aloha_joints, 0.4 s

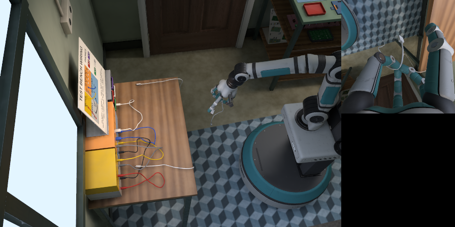R joints 14 -2 114 0 50 45, 540 -115 895, 30 -7 -95, 48 -85 22, 0, tips 0 -7 133, 90 -29 145, 5 7 134, -6 7 134, -89 -29 145. Torso joints 428. Base. Camera 878 781 2360, -5 -49 -87, -99 11 0
[0.239, -0.039, 1.991, 0.007, 0.872, 0.788, 0.00, 0.000, -0.007, 0.133, 0.090, -0.029, 0.145, 0.005, 0.007, 0.134, -0.006, 0.007, 0.134, -0.089, -0.029, 0.145, 0.428, 0.000, 0.000, 0.000]

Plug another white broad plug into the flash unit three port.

[0.239, -0.033, 2.005, 0.007, 0.853, 0.787, 0.00, 0.000, 0.008, 0.120, 0.090, -0.029, 0.145, -0.004, -0.006, 0.122, 0.004, -0.005, 0.122, -0.089, -0.029, 0.145, 0.461, 0.000, 0.000, 0.000]
